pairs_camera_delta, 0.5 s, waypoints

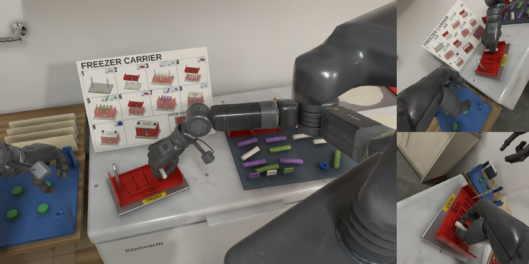R -105 124 941, -9 57 81, -89 31 -32, 4, tips 16 33 124, 16 59 125, 7 45 63, -10 43 56, -22 42 51. L -334 115 732, 0 72 70, -24 68 -70, 31, tips 15 -24 124, 23 -70 125, 6 -70 125, -10 -40 66, -21 -39 60. Base. Camera 782, 0 -72 -69

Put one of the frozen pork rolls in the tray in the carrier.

R: position x=-2 y=+3 z=+0 grip=+1 thumb thumb_x=+0 thumb_y=-1 thumb_z=+0 index index_x=+0 index_y=+1 index_z=+0 middle middle_x=+0 middle_y=+0 middle_z=+0 ring ring_x=+1 ring_y=-1 ring_z=+1 little little_x=+1 little_y=-1 little_z=+0 | L: position x=+0 y=+0 z=+0 grip=+1 thumb thumb_x=+0 thumb_y=+0 thumb_z=+0 index index_x=+0 index_y=+0 index_z=+0 middle middle_x=+0 middle_y=+0 middle_z=+0 ring ring_x=+0 ring_y=+1 ring_z=-1 little little_x=+0 little_y=+0 little_z=+0 | base forward=+0 left=+0 turn_left=+0.0
